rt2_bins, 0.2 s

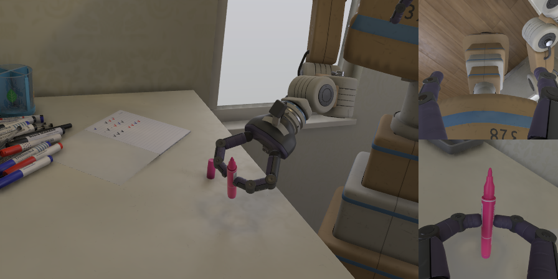R 567 -285 88, 82 -32 -47, -22 -94 25, 11, tips 0 -15 129, 0 13 129. L 282 -33 344, 0 0 -100, 0 -100 0, 126, tips 0 75 146, 0 -74 147. Camera 1169 -72 482, -82 -35 -45, -42 90 9

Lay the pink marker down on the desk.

0 123 122 130 135 80 138 255 128 128 128 128 128 128 128 128 128 128 128 128 0 128 128 128 128 128 128
